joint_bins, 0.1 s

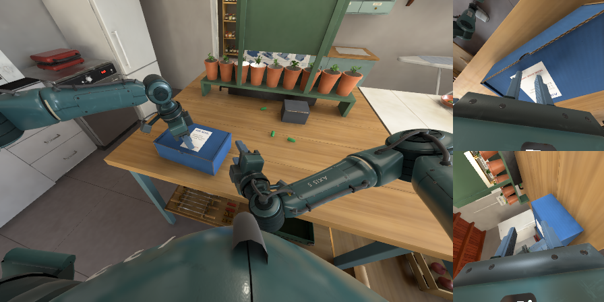R joints 80 22 -114 130 -13 -92 24, 434 7 133, 93 31 -21, -24 8 -97, 51. L joints 92 48 -96 100 93 -72 -12, 498 183 99, 11 -20 -97, 89 46 1, 27. Torso joints 424. Base. Head 6 46. Camera 110 9 473, 69 7 -72, 10 -99 0

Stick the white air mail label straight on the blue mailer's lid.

128 128 128 128 128 128 128 117 128 128 128 127 128 128 127 63 128 128 128 128 128 128
